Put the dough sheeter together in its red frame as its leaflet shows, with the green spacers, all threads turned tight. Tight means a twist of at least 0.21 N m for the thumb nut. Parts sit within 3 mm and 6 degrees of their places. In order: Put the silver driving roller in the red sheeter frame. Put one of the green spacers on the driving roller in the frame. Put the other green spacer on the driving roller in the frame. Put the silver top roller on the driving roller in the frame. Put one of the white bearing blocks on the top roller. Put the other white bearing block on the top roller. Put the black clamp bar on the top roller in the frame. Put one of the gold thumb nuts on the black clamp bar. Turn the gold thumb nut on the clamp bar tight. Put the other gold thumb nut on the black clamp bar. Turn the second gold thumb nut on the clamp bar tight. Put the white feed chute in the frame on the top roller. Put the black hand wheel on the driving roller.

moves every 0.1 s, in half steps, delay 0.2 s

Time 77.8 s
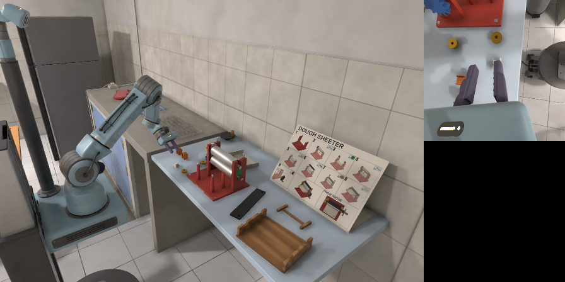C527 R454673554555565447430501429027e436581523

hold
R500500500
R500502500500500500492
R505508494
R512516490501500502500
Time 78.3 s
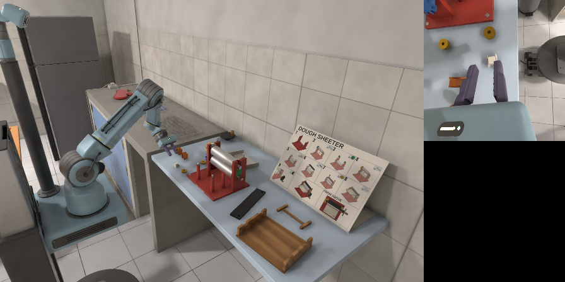C527 R452676554552564443426500433027e437585527

R519526486
R521532485
R515532487
R510530491e517524501
R505524496e515522502
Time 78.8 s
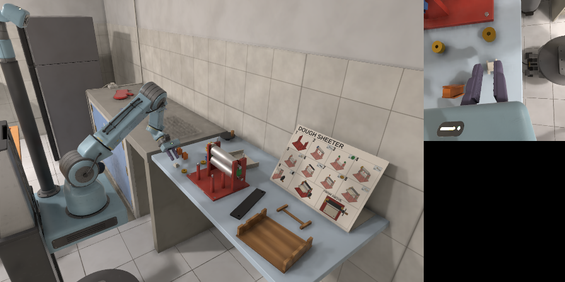C527 R456682551551565443426500433019e440588527

R502520499
R500512500
hold
hold
R500502500500500500490
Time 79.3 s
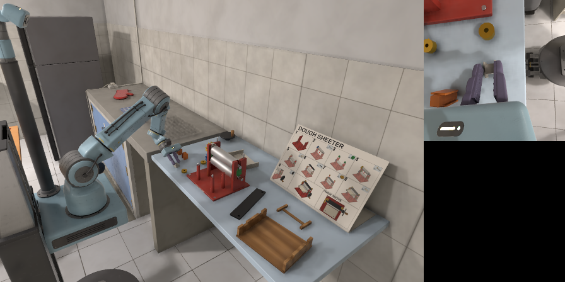C527 R457687550551564443426500433019e443593527

R500502500500500500490
R500502500500500500491
R500502500500500500492
R500502500501500502493
R500502500501500502493
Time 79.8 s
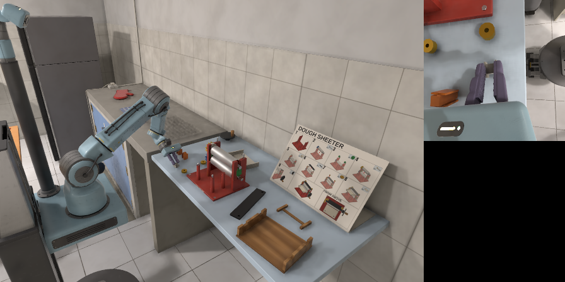C527 R457687550551564443426500433014e443593528

R500500500
R500492500
R500482500
R499472498
R499470498
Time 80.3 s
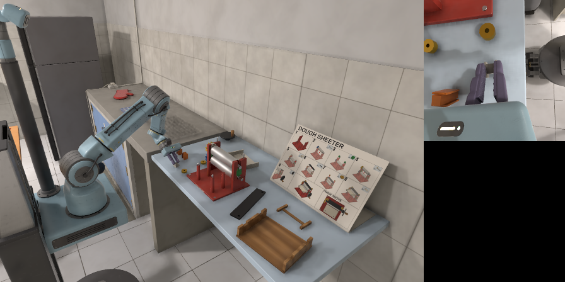C527 R457686550551565443426500433014e443592527

R500476500
R500484500
R500492500
hold
hold
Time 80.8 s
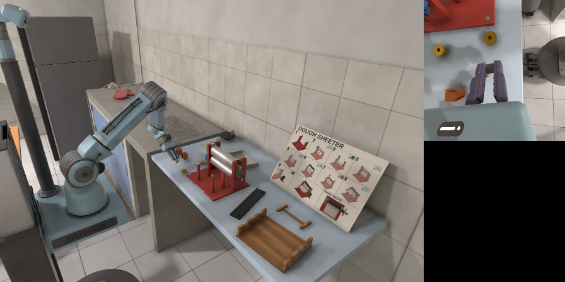C527 R457680550551565443426500433014e441587525

R513472494500490500500
R527442486500478500500e491446457
R541414475500468500500e486424431
R552402472499462502500e476412413
R557396468501458502500e468410401
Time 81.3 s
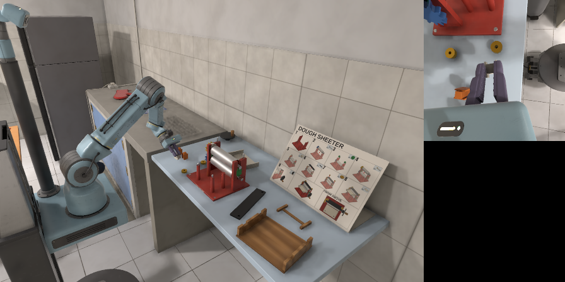C527 R461672548557565449434500425014e439581521

R561396465501456502500e464414392
R568406461498454501500e462426388
R576416454498452501500e462438386
R586444447501454502500
R597470440501454502500
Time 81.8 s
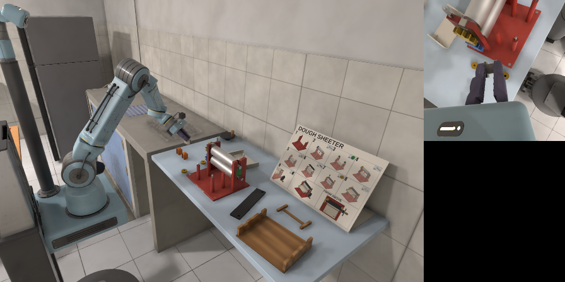C527 R477645538572565476469499405014e431559494

R602490436501456502500
R602498436501458502500e517502418
R604502436499458502500e530512418
R604504436499458502500
R602504436501458502500
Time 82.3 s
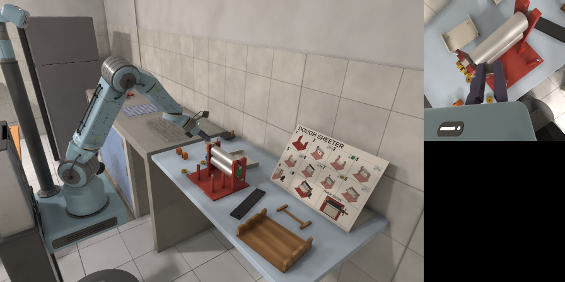C527 R503638522575566506510498401014e428553469

R596504438501460502500
R572502454500472500500
R540502473502484499500
R526502484501488502500
R526504484500490500500e514512492
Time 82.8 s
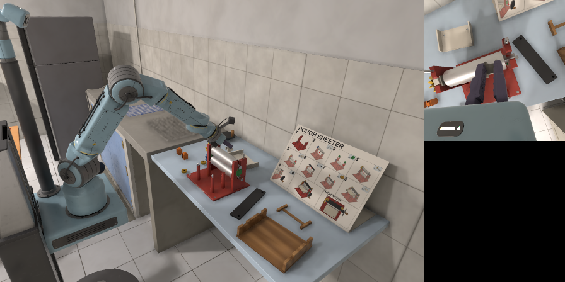C527 R526639507568567530541498409014e436558454

R528502489499490498500e530532445
R526504482501490502500e534544425
R524502482501490502500e529542435
R519516488500490500500e528538454
R517538489500492500500e529536472
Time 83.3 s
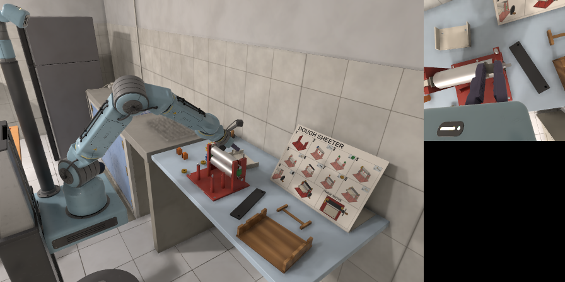C527 R533639502565567536550499413014e441564445

R513534494500494500500e522522489
Re508508498
R498500501
hold
hold
